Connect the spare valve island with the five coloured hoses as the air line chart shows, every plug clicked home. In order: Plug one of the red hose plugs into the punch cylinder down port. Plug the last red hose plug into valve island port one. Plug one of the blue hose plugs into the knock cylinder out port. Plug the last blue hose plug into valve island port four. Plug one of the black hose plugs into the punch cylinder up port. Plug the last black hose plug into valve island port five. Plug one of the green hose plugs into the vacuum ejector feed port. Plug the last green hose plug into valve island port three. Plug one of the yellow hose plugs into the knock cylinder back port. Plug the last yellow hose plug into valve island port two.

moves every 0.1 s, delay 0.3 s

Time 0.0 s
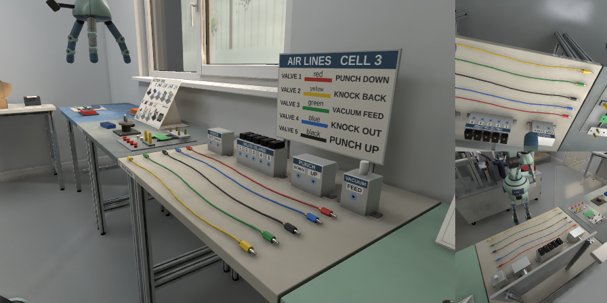C516 R416495453500600500471500596142t500418647i571541647m429541647e341411412

hold
B502498502
B509494506
B518488513
B527482519
B534477525
B541473529
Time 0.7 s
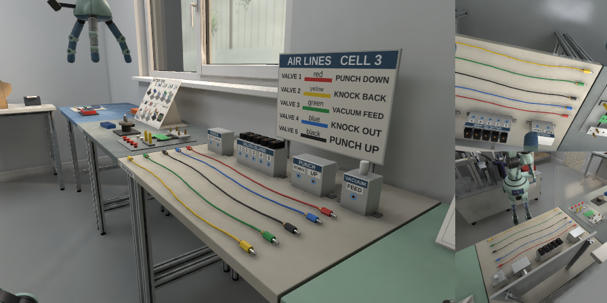C516 R417495454501600500470500595142t500418647i571541647m429541647e343411412

B546471532
B550468535
B552467538
B551467538
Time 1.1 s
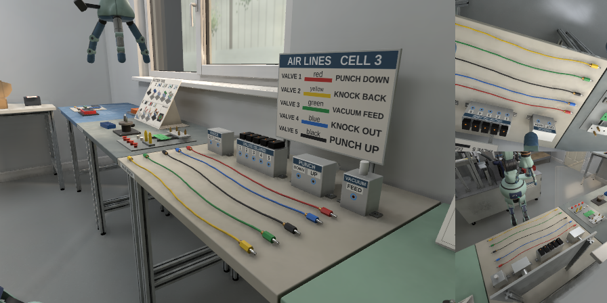C516 R432495456501600500462500593142t500418647i571541647m429541647e359411408

B549468536
B547469534
B543472530
B538476527
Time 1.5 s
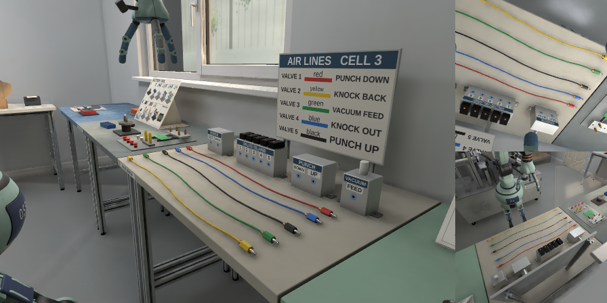C516 R452495461500600500452500588142t500418647i571541647m429541647e384411406

B530481522
B522485516
B513491509
hold
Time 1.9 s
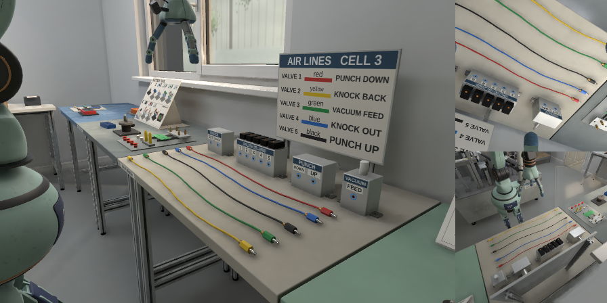C516 R467495467500600500444500583142t500418647i571541647m429541647e405411406

hold
hold
hold
hold
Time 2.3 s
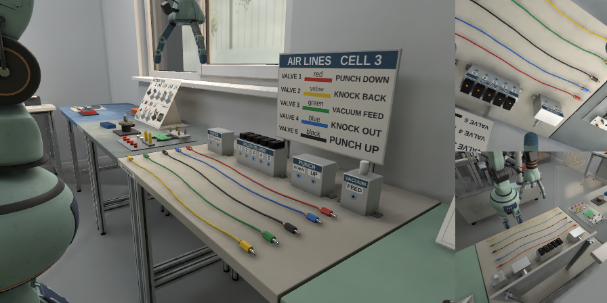C516 R471495468500600501442500582142t500418647i571541647m429541647e413411406

hold
hold
R500500500500501500500t500501500i499500500m501500500
R504503498503505500500t500512500i490494500m510494500
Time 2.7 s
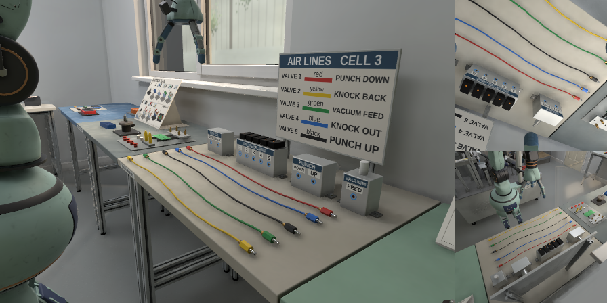C516 R471495468500600501443500582142t500418647i571541647m429541647e412411406

R507507496505510501500
R509509494507514501500t500511500i491495500m509495500
R511510494508516501500t500507499i491495499m509495499
R511510494507517501500t500506500i491495500m509495500
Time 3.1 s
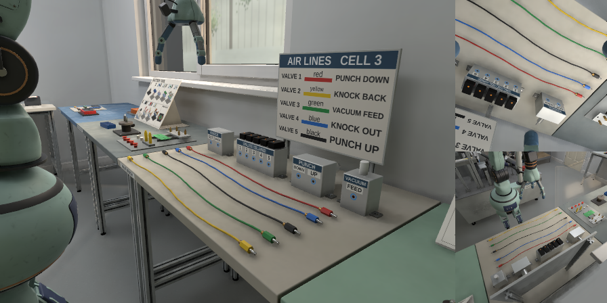C516 R472496468500600503447497585135t500425647i565538647m435538647e412411406

R511510494507517501500t500505500i491495500m509495500
R511510494508517501500t500506500i490494500m510494500
R511511493508518501500t500507500i490494500m510494500
R511511493507518501500t500508500i490494500m510494500
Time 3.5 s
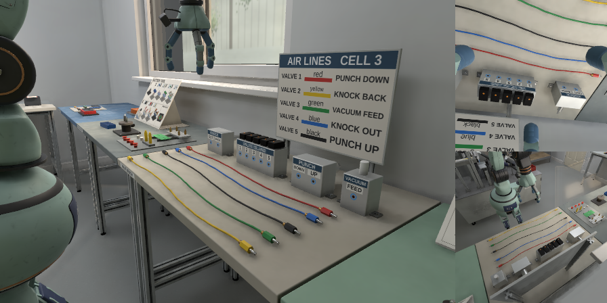C516 R476500466500599514469487594111t500435647i554531647m446531647e412411404

R511510494506517501500t500508500i490494500m510494500
R511510494506517501500t500508500i490494500m510494500
R511510494507517501500t500508500i490494500m510494500
R511511494507518501500t500508500i489494500m511494500
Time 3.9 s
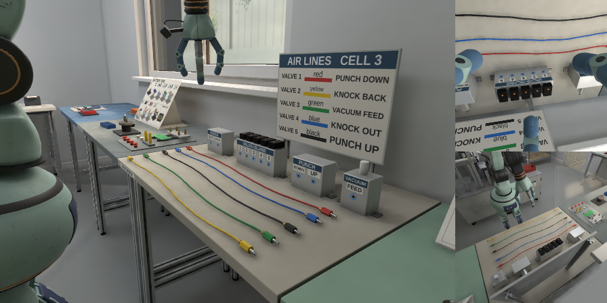C516 R482505463503597525495475597088t500443647i543525647m457525647e412410403

R511511494506518501500t500511500i489494500m511494500
R512511494506518501500t500512500i489494500m511494500
R511511494506518501500t500512500i489494500m511494500
R511511494506518501500t500512500i490494500m510494500
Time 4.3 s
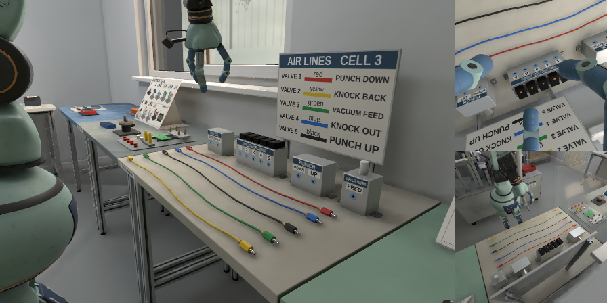C516 R487509461509594533521466592064t500453647i532518647m468518647e413411402

R511511494506517501500t500513500i495497500m505497500
R512511494505518501500t500513500i496497500m504497500
R512512494505518501500t500507500i498499499m502499499
R512512493505518500500t500508497i487492494m513492494
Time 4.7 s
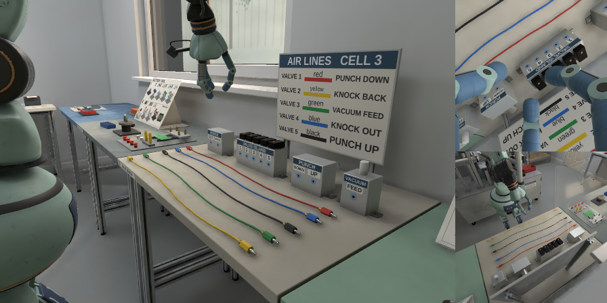C516 R492514458517591538546459579036t500468647i520511647m480511647e414411402

R511512493505518500500t500504500i499499500m501499500
R511511494505518501500t500510496i489494494m511494494
R512512494505518501500t500518492i482490488m518490488
R513512494505518500500t500499501i504503502m496503502
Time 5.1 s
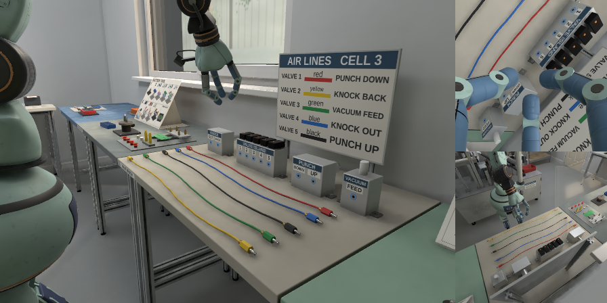C516 R498519455526588539565454560017t500479646i513507645m487507645e417412403

R513512493504519500500
R513512493504519500500
R513512494504518500500
R513513494504518500500
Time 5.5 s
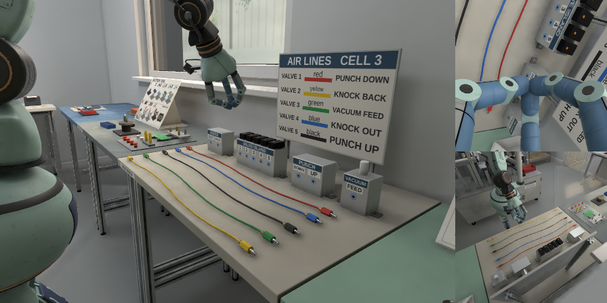C516 R503525453535586537580452536004t500488643i508504643m492504643e420413404

R513513494503519499500
R513513494503519499500
R513512494503518499500
R514513494503518499500
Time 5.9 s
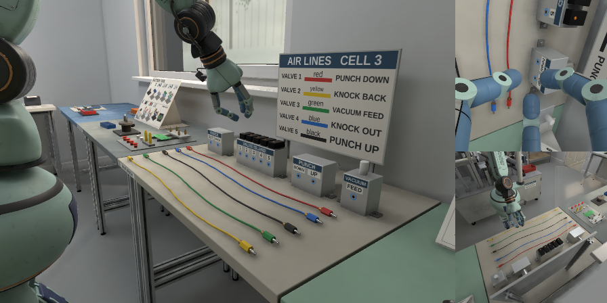C516 R510530450544584531586451510021t500481647i516509647m484509647e425414406

R514513494503519499500
R514513494503519498500
R515512494502519498500
R515512494502519498500
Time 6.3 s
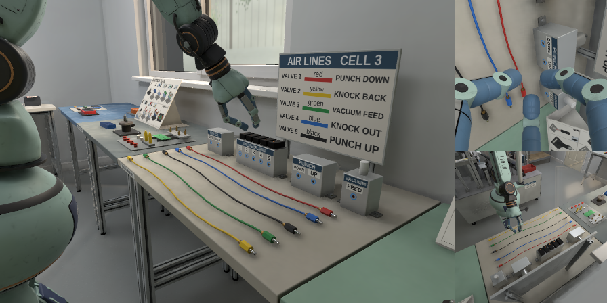C516 R516536447553582521585450483022t500481647i516509647m484509647e430417410

R514513494502518498500
R514513494502518497500
R514513494501519496500
R515512495501519496500
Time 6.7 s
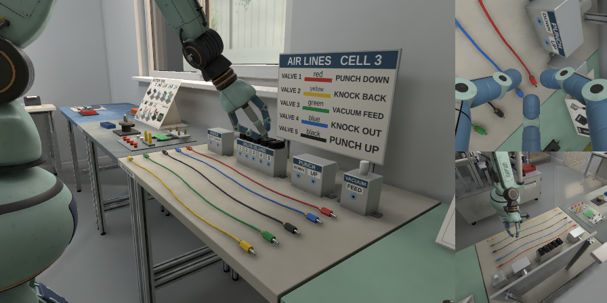C516 R522542444559580508575449458022t500481647i516509647m484509647e436421414

R515512494501518496500
R514513494502518496500
R514513495502518496500
R514512495501518495500
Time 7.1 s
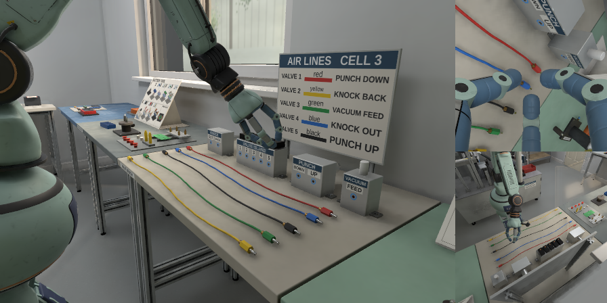C516 R529547440563577493558447438022t500481647i516509647m484509647e443427419

R514512494501518495500
R514512494501518495500
R515512494501518494500
R514512495501518494500
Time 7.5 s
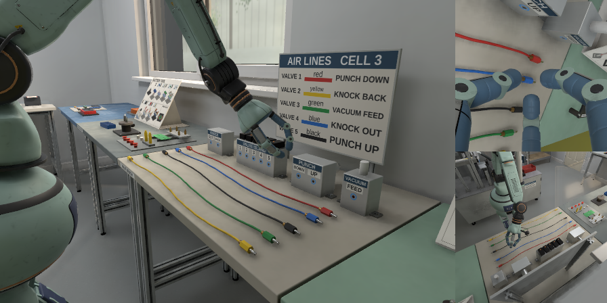C516 R535553437564574477535446423022t500481647i516509647m484509647e450435425

R514511495502518494500
R514511495502517493500
R513511495502517493500
R513511495502517493500
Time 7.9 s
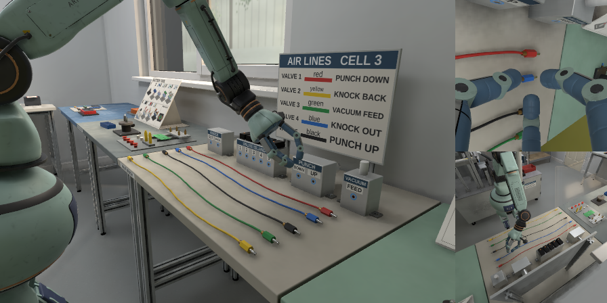C516 R541558434561570461508446416022t500481647i516509647m484509647e457444430

R514511495502517493500
R514511494502517493500
R513510494502517493500
R512509495503516493500
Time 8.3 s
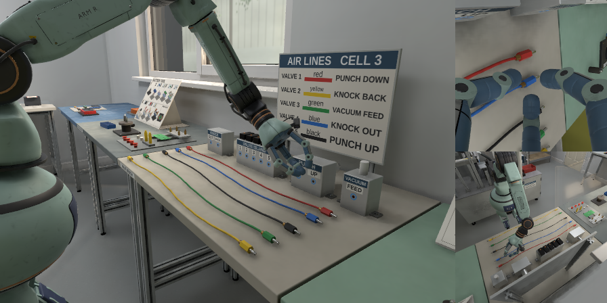C516 R547563432555565448481450416022t500481647i516509647m484509647e462454434

R511509496503514493500
R508507497502511494500
R506505498502508496500
R503503499501505498500
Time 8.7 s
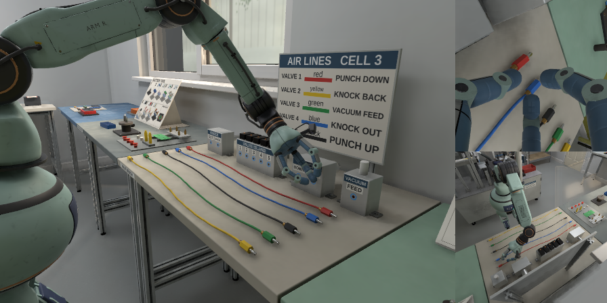C516 R552567429547563438455457422022t500481647i516509647m484509647e468466436

hold
R500500500
hold
R501501498
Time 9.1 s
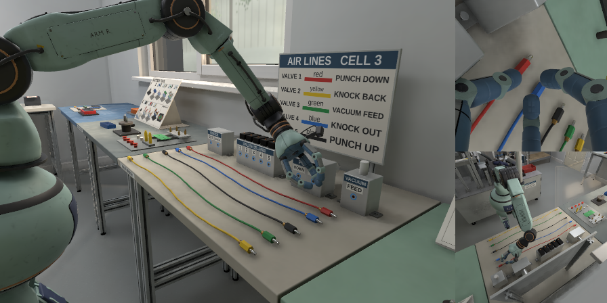C516 R554569428543562434445461427022t500481647i516509647m484509647e470472436

R504506492500499500500
R506511486500498500500
R507515482500498500500
R507517481500498500500
R507516485500498500500
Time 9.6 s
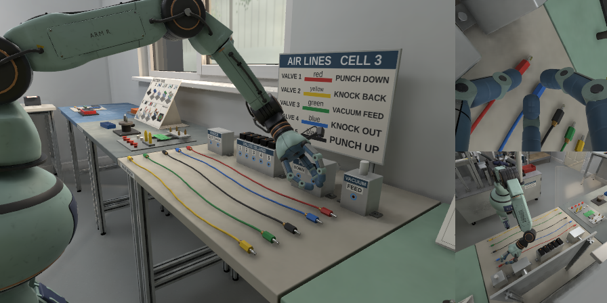C516 R555570427544562435445461426022t500481647i516509647m484509647e471473435

R504515490500498500500
R502513495
R501510498
R501505499
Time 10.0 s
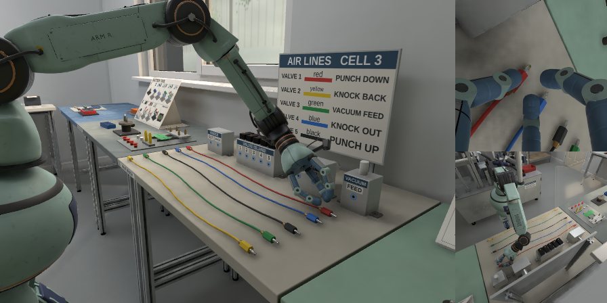C516 R558577419545562436447460425022t500481647i516509647m484509647e474476432

hold
hold
hold
Rt500510500i497498500m509495500
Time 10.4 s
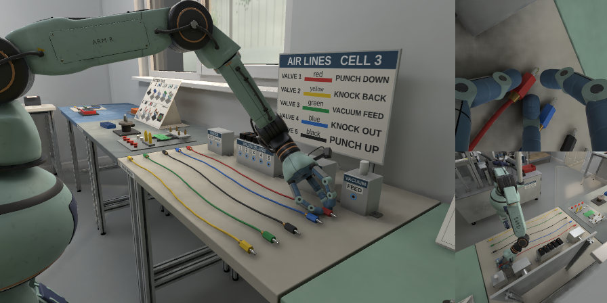C516 R559581418546561436448460424022t500481647i516509647m484509647e475480432

Rt500515498m511493498
Rm511493497
Rt500512496i499499500m511493495
Rt500515494m513490493
Rt500518491
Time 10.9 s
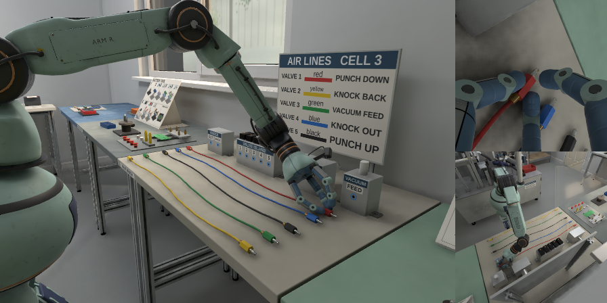C516 R559581418546562436448460424012t500488647i514509647m489507647e475479432

Rt500520489
Rt500518488
hold
hold
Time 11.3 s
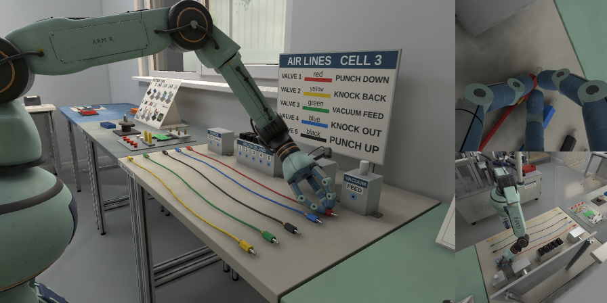C516 R559581418546562436448460424008t500494646i513508647m491511648e475479432

hold
R500499500
R497494500
R495487501500498500500
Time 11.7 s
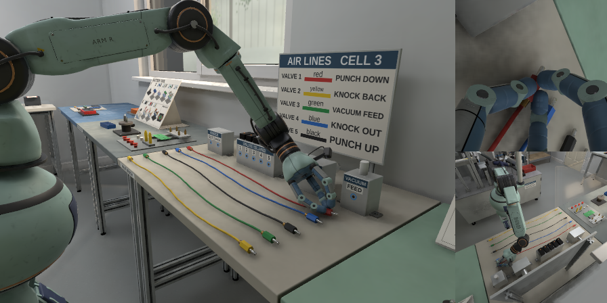C516 R559581418546562436448460424007t500497645i513508647m493515648e475479432

R492483502500492500500
R489482502500485501500
R487484506500482502500
R485488511500481502500
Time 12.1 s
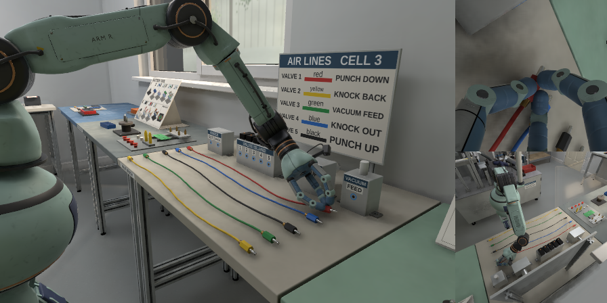C516 R558578418547561437449460424007t500498645i513508647m493515648e474476432

R484492514500481502500
R484495515501481502500
R485497516501481502500
R485499516500481502500
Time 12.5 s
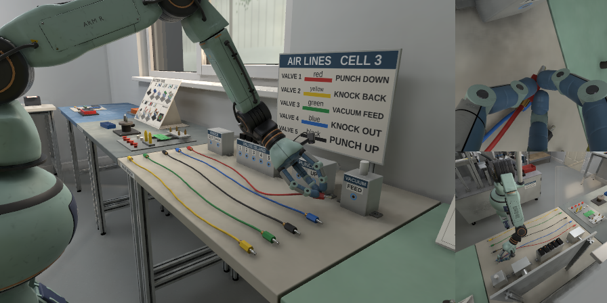C516 R553572421561562450471460413007t500498644i513508647m493515648e469461430

R485500516500481502500
R486500516500481502500
R486501517500481502500
R487501518501481502500
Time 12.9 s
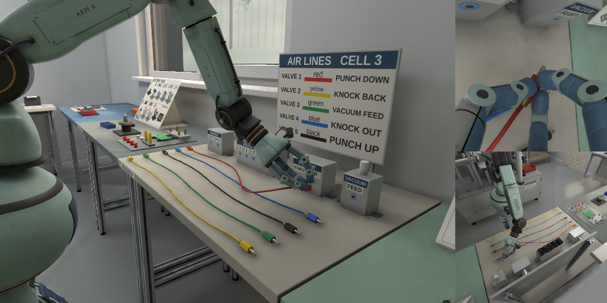C516 R546570429571564470498459409007t500498644i513508647m493516648e464453429

R488501518501481501500
R490502518501480501500
R493504519500480502500
R496506518500480502500
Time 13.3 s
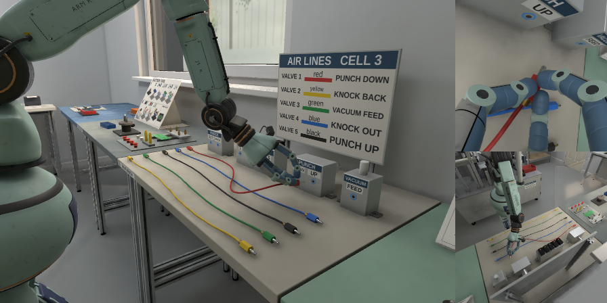C516 R540570437575566491525460412007t500498644i513508647m493516648e462449427

R500506516501481502500
R502506514501482502500
R502504508500488501500
R501501502
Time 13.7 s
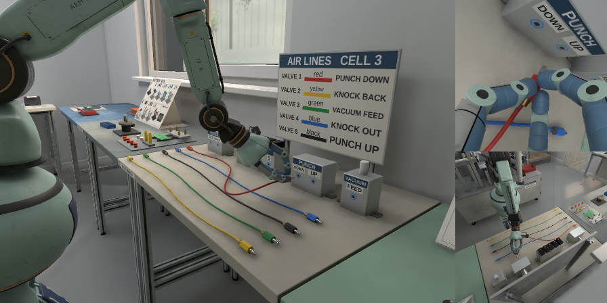C516 R536572446573567513551460423007t500498644i513508647m493516648e462448425

hold
hold
R504500502
R507500504500499501500
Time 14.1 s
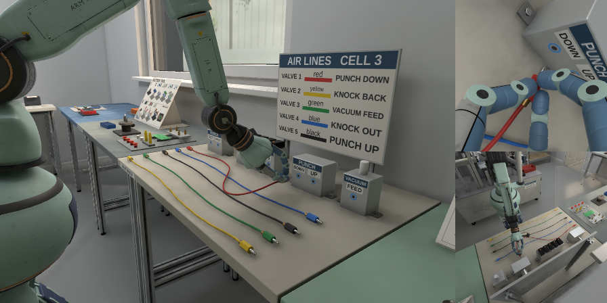C516 R537574450568569525564461433007t500498644i513508647m493516648e464449423

R508500505499499502500
R508499505499499502500
R508499505499499501500
R507500505499499501500
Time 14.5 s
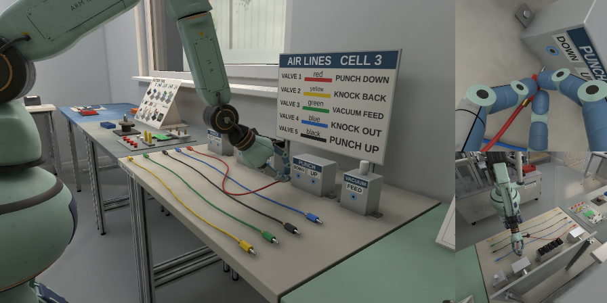C516 R538574451568569526564462434007t500498644i513508647m493516648e465449423

R506500504
R504500503
R503500502
R503499503
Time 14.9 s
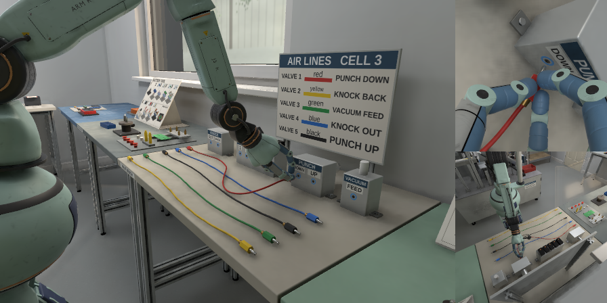C516 R541574453566571526566462435007t500498644i513508647m493516648e465450423

R504499503
R503500502
hold
R502500501
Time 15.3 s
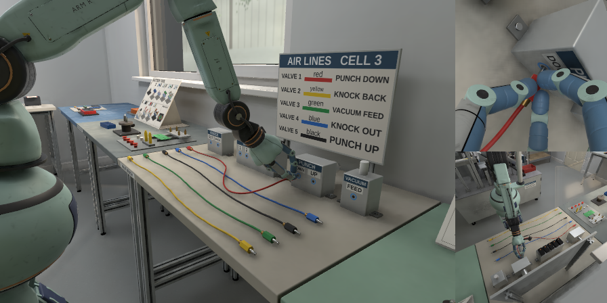C516 R543574454565571526566462435007t500498644i513508647m493516648e465451424

hold
hold
R503500502
R505500503
R506500504
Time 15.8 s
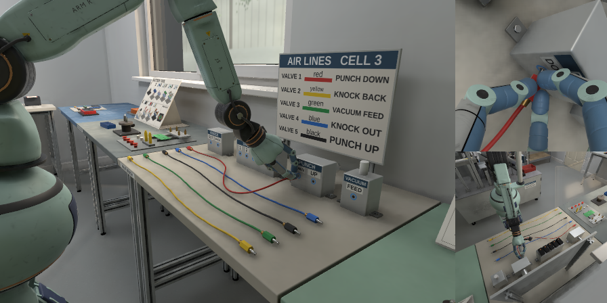C516 R543574454565571526566462435007t500498644i513508647m493516648e465451424

R506500504
hold
Rt500497501
Rt500495501i501501500
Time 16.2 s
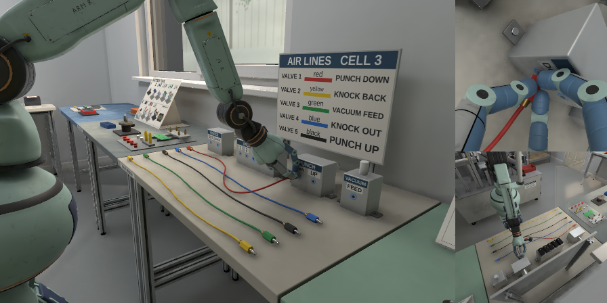C516 R545574455565571525566462435007t500498644i513508647m493516648e466451424

Rt500494501
R502501502i503502501
R501501503500499500500t500487499i505503500m494504500
Rt500490497i506504501m492507500
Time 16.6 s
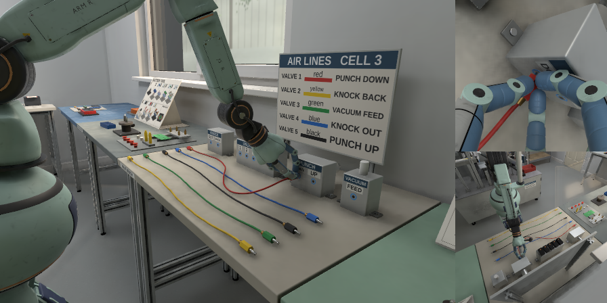C516 R545573455565571525566462435007t500493645i512507646m492512648e466452424

Rt500489498i508505501m493507499
R501501502t500497501i512504503m491507500
Rt500501502i515502504m498501500
Rt500504502i517500505m501498501
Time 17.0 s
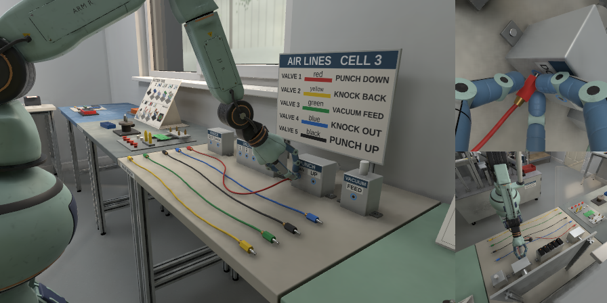C516 R545573455565571526567462436017t500483644i510508644m488515648e466452424

Ri517497505m504496501
Ri516495505
Ri515494504
Ri513495503
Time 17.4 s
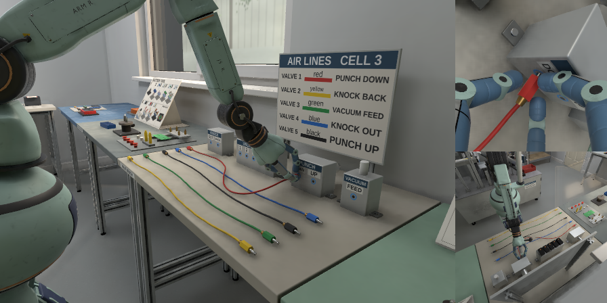C516 R545574455565571526566462435021t500483645i513509645m484517648e466452424

Ri511497502
Ri508501501
Ri506504500
R502501501500499500500i505507499
R499502496503495498500i505510500
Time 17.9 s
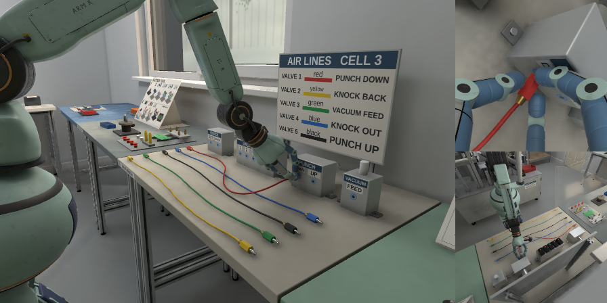C516 R545573455566571526566462435018t500484645i515504647m487515648e466452424

R495503490506490496500i505512501
R493504487508488495500i503511502m500499500
R492504488509489496500t500499500i498499501m498498499
R494502494t500498501i496494501m497497499
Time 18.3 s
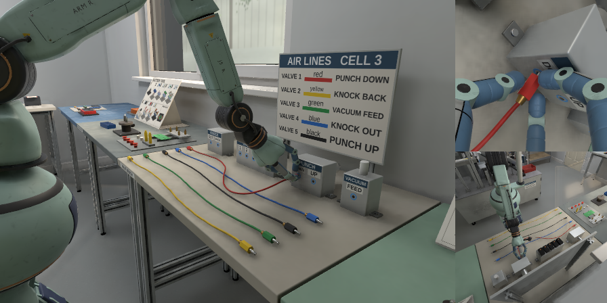C516 R545574454566568532569462438021t500484645i517510645m487515648e467452423

R498501498502498499500i496491500m496497499
Rt500498501m496498499
hold
R500500500t500510500i499499500m509493499
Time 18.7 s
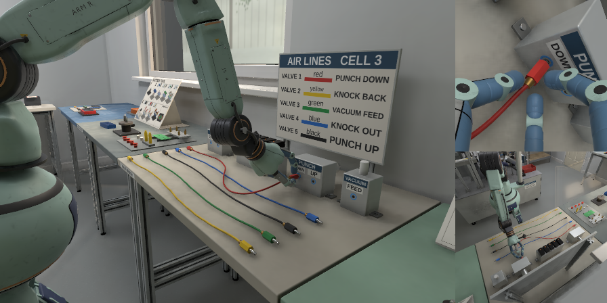C516 R542575451564561546574465443021t500483646i516512647m486512647e471454416

Rm509494500
Rm509494500
hold
Rt500504499m507495498
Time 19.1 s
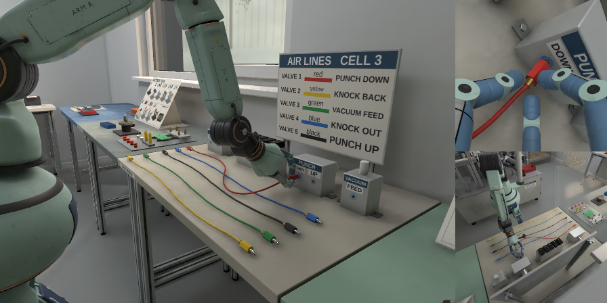C516 R542575451565561546574465443015t500486647i514508647m486509647e471455416

Rt500506499m510493497
Rt500508498m512492495
Rt500509496m514490493
Rt500511494m515489490
Rt500511493
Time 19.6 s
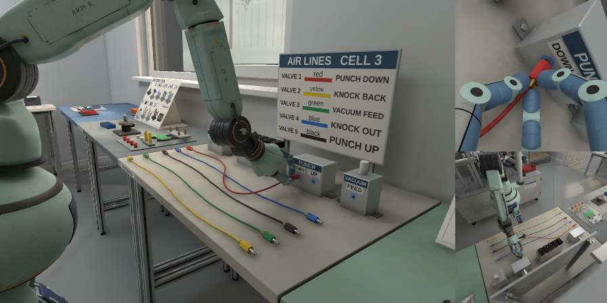C516 R542575450564561546574465443009t500490648i514508647m490506648e471455416

hold
hold
hold
R503499502
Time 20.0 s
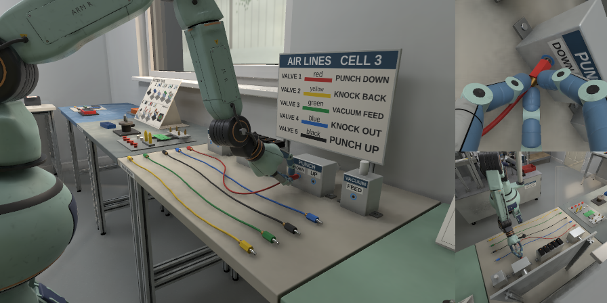C516 R541575450564561546574465443007t500491648i514508647m492505648e471455416

R504498502
R506498504
R507499505
R508499506t500502499m502499498
R510499507m503498497
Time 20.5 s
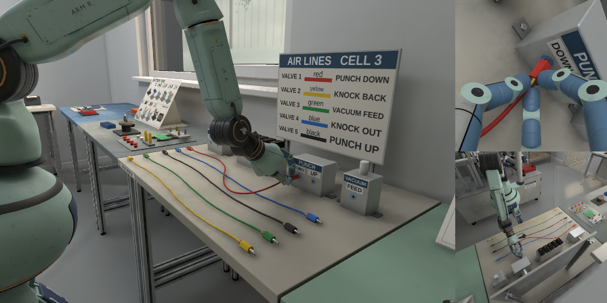C516 R542575450564561546574465443007t500491647i514508647m492505648e471454416

R511500508t500504499m505497496
R509501507t500507498m510495494
R510499506t500510496m513493492
R511499507t500513495m517492491
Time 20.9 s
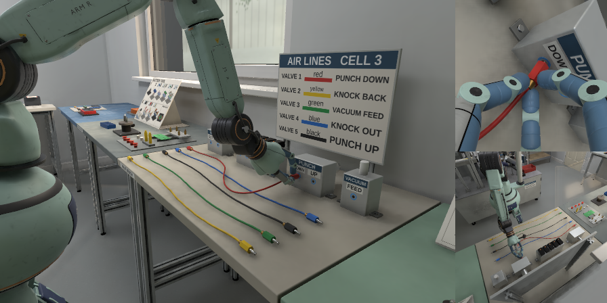C516 R543574451564561546574465443010t500489647i514508647m489506648e471455416

R510500506
hold
Rt500504498m505494499
Rt500505497m507492499
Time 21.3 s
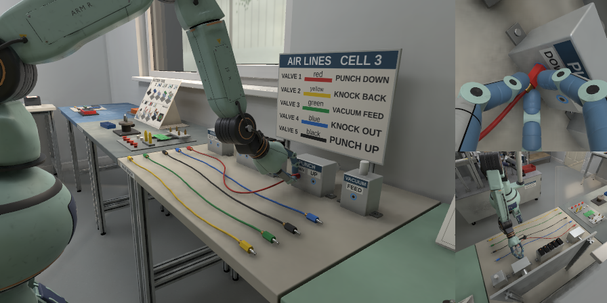C516 R544575452564562546575465443009t500490648i514508647m490507647e471455417

Rt500507495m509489497
R505500503t500511494m511489496
R501501502t500515492m514489492
R497502500t500518491m516489490
R495501498
